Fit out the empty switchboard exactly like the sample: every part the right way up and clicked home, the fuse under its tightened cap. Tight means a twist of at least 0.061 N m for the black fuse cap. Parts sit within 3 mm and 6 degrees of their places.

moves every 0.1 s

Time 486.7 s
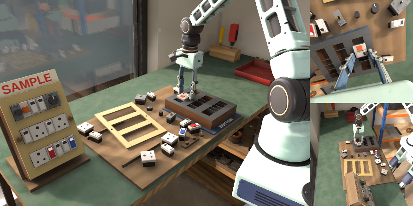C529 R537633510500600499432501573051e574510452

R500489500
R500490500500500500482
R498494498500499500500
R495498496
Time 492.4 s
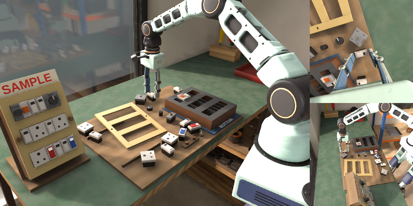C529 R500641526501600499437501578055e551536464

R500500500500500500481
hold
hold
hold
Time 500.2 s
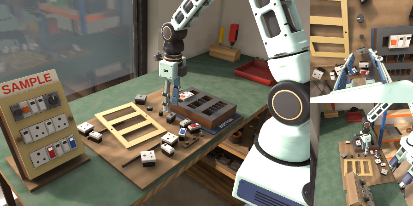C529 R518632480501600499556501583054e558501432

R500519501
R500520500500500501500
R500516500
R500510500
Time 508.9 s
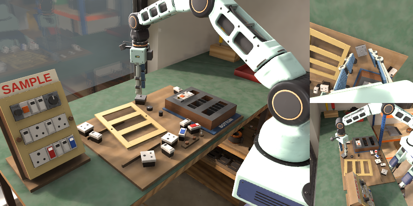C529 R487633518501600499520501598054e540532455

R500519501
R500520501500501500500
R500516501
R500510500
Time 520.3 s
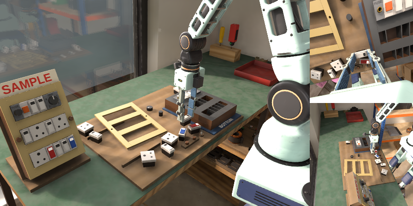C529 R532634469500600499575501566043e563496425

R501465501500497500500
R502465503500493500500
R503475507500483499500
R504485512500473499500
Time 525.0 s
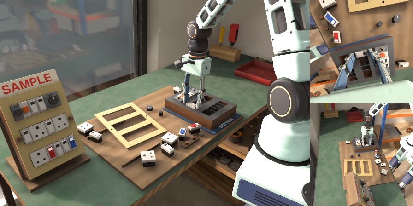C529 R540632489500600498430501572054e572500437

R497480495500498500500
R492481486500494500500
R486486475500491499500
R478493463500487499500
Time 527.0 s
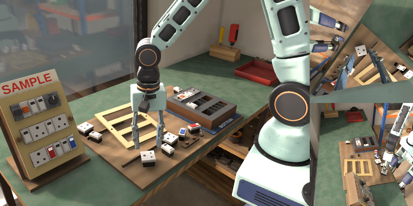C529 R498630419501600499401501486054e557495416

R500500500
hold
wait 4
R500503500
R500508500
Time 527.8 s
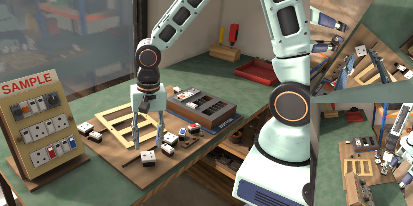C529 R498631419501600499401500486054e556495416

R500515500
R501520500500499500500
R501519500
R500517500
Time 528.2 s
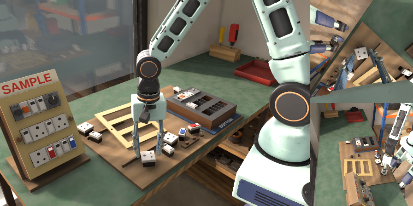C529 R498639418501600499401501485054e551498419

R499510500
R500504500
R500501500
hold
hold
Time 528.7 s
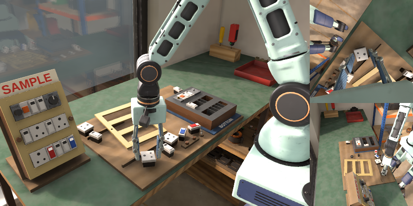C529 R498641418501600499401501485054e549499420

hold
R500500500500500500482
hold
hold
hold
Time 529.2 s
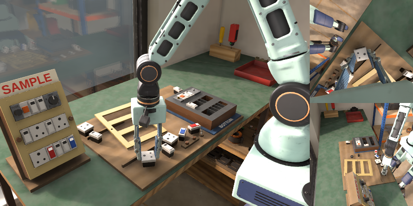C529 R498641418501600499401501485043e549500420

hold
hold
R500498500500500500492
R500494500
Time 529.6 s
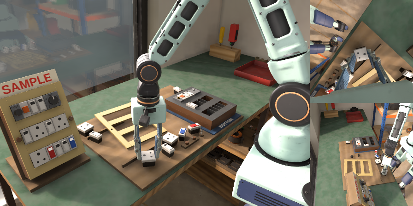C529 R498640418501600499401501485043e549499420

R500485500
R501474500
R502467502
R504464505500502500500
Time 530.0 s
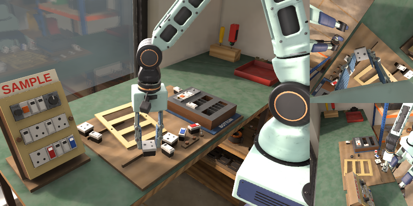C529 R498628419500600500401500486043e557495416

R509469515500505499500
R516480528500509499500
R523490539499514500500
R528497547500516500500
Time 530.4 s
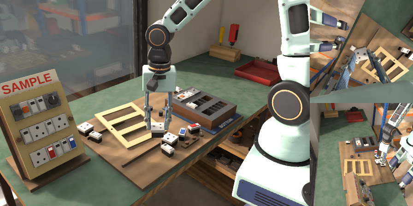C529 R507621432500600499400500502043e567491412

R531500550500517499500
R531501551501518499500
R531501552501518500500
R531501553501518500500
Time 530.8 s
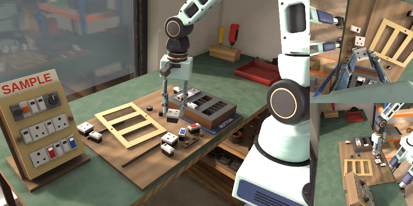C529 R521621455500600498404500529043e572491415

R531501552501518499500
R531501551501518499500
R532501551501518500500
R531500551500517500500
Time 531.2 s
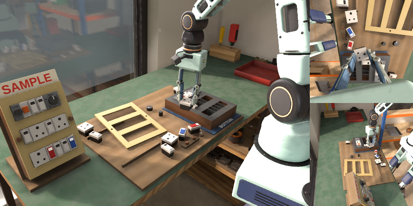C529 R535621477499600498416500554043e574493423

R529501549500516499500e507509524
R526502544501515499500
R521503534501512500500
R513504520501508500500
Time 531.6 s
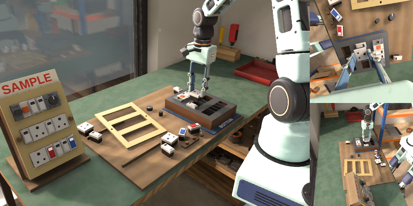C529 R546622494499600498429501570043e577497433

R506504510
R501503503
hold
hold
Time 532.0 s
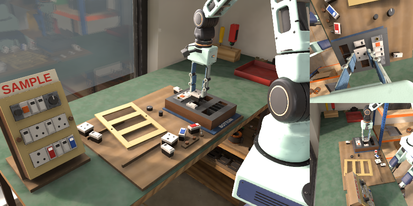C529 R546624495500600499430501571043e577498435

R500500500500501500500
hold
R500500500500500500500
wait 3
R500501500
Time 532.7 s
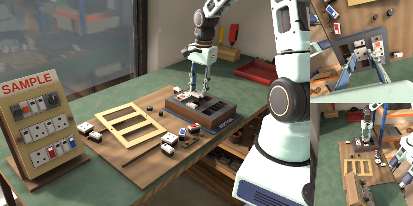C529 R546624495500600499430501571043e577498435

R500503500
R500507500
R500511500
R500515500
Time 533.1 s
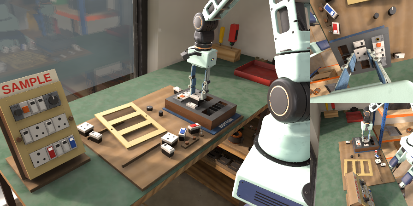C529 R546627495500600499430501571043e576499436

R501517500
R500518500
R500517500
R500512500
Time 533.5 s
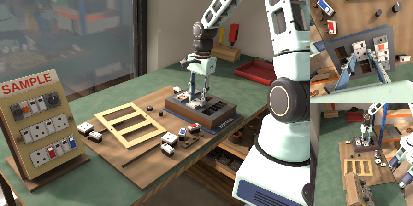C529 R547634495500600499430501571043e575502441

R500508500
R500508500
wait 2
R500504500
R500501500
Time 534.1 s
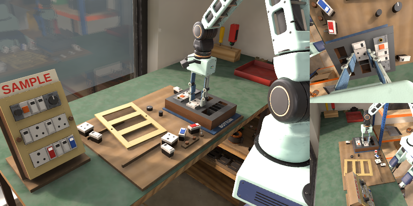C529 R547634495500600499430501571043e575502441

R500500500
R500500500500500500511
hold
hold
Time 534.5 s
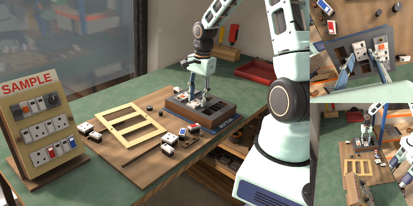C529 R547634495500600499430501571054e575502441

hold
R500499500
R500497500
R499493500
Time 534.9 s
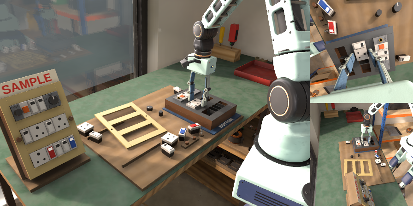C529 R547634495500600499430501571054e575501440

R499485498
R498480494
R493481483
R486486471
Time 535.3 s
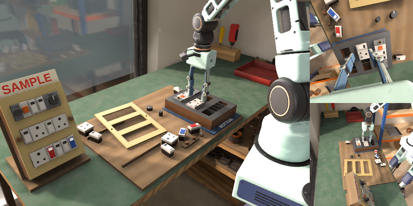C529 R544626490500600499430500572054e576498434

R480493458
R476499449
R475502446500501499500
R474502445
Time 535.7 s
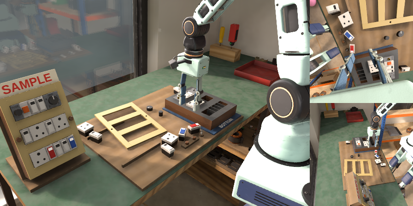C529 R533625468501600500431501572054e574493422

R474502445499501500500
R475502445
R474502445
R475502446499501501500
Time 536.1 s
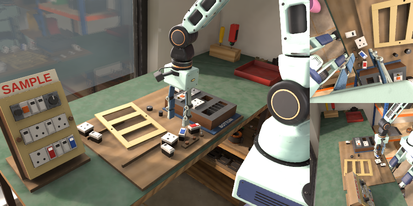C529 R521626444501600500431501573054e571491413

R479505453
R482507462
R488509476499500500500
R494509488
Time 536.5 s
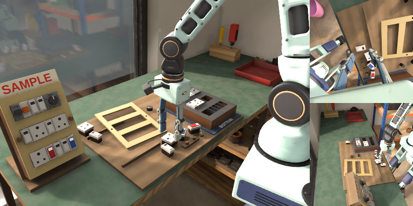C529 R515629430501600500432501573054e567491410

R498507496
hold
R500501500
hold
hold
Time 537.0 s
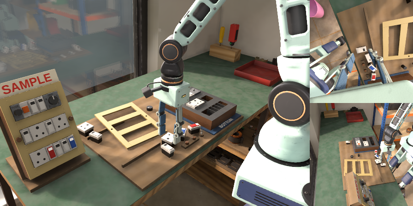C529 R515630429501600499432501573054e566491411

hold
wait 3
R500503500
R499507500
R499514500500501500500
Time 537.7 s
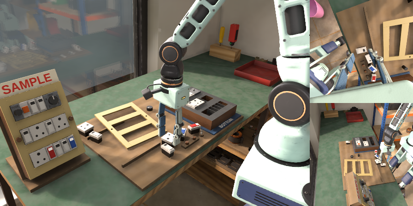C529 R514632430501600499432501574054e565492412

R500520500
R500520500
R500516500
R500510500
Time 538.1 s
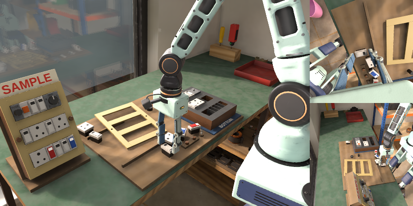C529 R514640430501600499433501574054e559495417

R500505500
hold
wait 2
R500500500500501500482
hold
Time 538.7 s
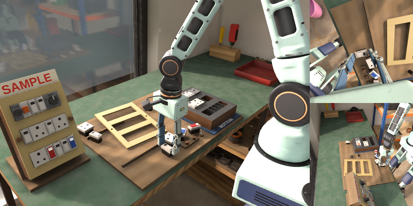C529 R514641430501600499433501574054e558495417

hold
hold
hold
hold
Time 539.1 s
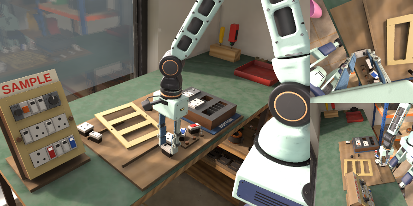C529 R514641430501600499433501574043e558495417

R500497500500500500492
R500493500
R500485500
R500474500
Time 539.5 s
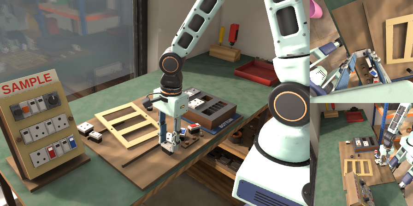C529 R514638430501600500433501575043e560494415

R502466503
R505464508
R509471518499499500500
R516482532
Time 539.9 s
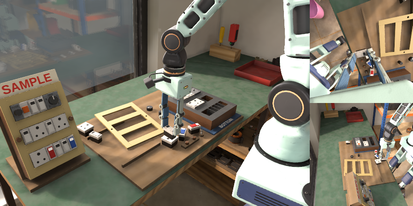C529 R516624432500600500433500574043e571489407

R522491545
R526498551500499499500
R528501555
R529501556
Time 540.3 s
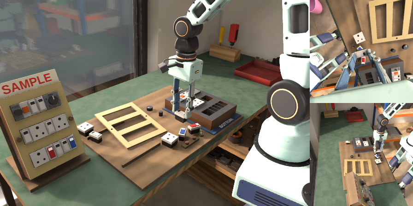C529 R528621455500600498432502573043e574490412

R529501555501499500500
R528501555
R528501555
R528501555501499499500
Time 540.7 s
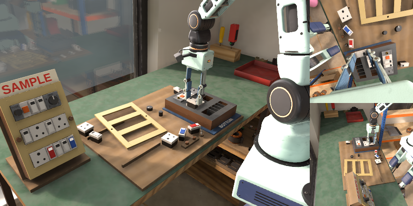C529 R541621479500600498431501572043e575493424

R527502552
R524502547
R519503537
R511504523501499500500
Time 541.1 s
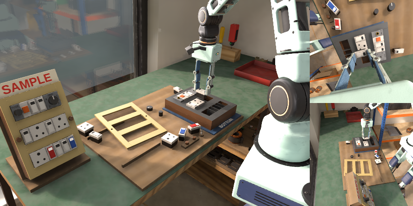C529 R551622497500600498431502572043e577498436

R505504511
R502503504
hold
R500501500
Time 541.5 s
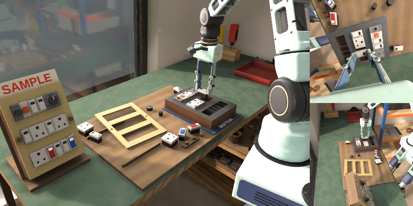C529 R553624502500600498430501571043e578500438

hold
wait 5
R500501500
R500503500
R500507500
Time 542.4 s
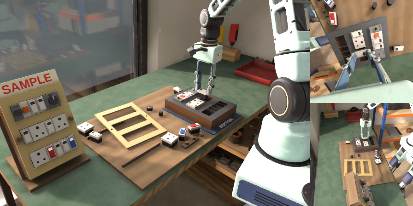C529 R553625502500600499430501571043e578500438

R500511499
R500514499
R500516500501500500500
R500518500
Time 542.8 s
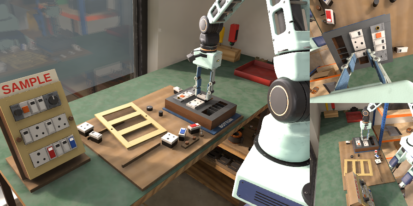C529 R553631502500600499430501571043e577502441

R500518500
R500514500
R500512500
hold
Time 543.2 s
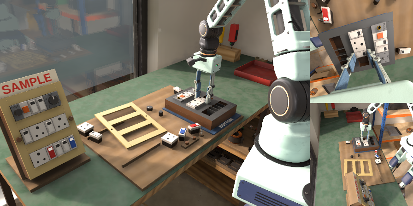C529 R553634502500600500430501571043e576503443

hold
R500504500
R500500500
hold
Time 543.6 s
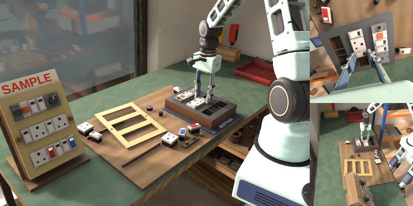C529 R553634502500600499430501571043e576503443

R500500499500500500511
hold
hold
hold
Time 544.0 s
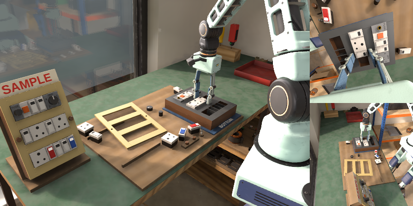C529 R553634502500600499430501571054e576503443

R500499501
R500496501
R500493500
R499486498500501500500
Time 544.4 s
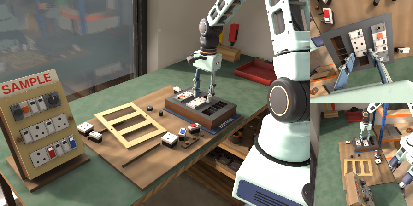C529 R553632502500600499430501571054e577503442

R497480496500503500500
R491481486500510500500
R485486475500518500500
R477493463499526500500
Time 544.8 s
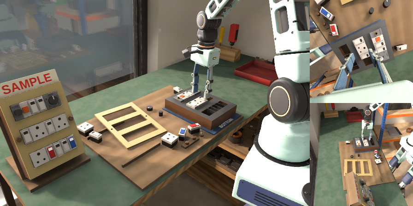C529 R548625494500600500446500584054e575498434

R472499455499531500500
R469502451500534500500
R468501451500535500500
R468501450499536500500
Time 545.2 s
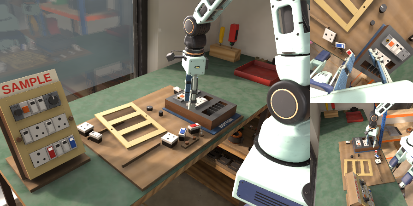C529 R534625473500600500495500600054e570494422

R468502450499536500500
R469502451499536500500
R470503452499534500500
R474505459499529501500
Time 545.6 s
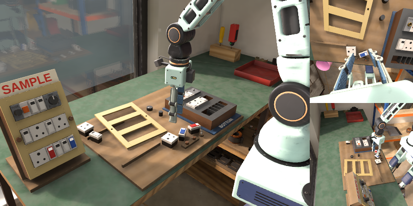C529 R520626452501600500545499589054e566492413

R479508466499524501500
R488509480499516500500
R494509491499507500500
R498506498
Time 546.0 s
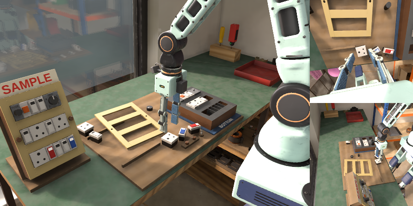C529 R515629444501600500562499578054e561493411

R500503499
R500501500
hold
R500500501500501500500
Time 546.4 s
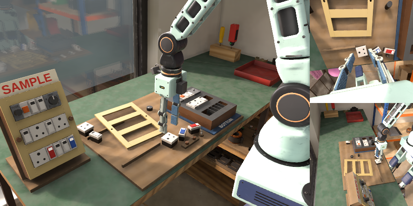C529 R515630444501600499562500578054e561493412

hold
hold
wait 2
R500503500
R500507500
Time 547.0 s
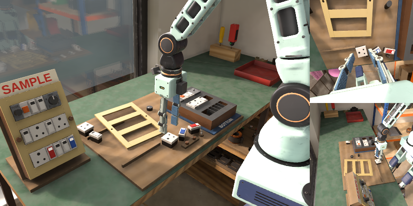C529 R515631444501600499563500578054e561493412

R500514500
R500519500500500501500
R500520500
R500516500
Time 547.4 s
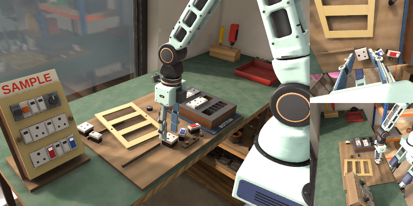C529 R515639444500600499563501578054e556496416

R500510500
R500504500
hold
hold
R500500500501500500482
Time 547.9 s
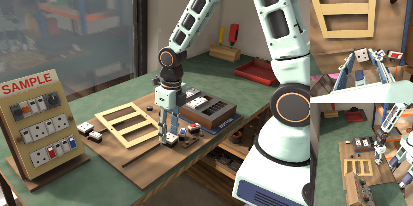C529 R515641444500600499563501578054e554497417

hold
R500500500500500500500
hold
hold
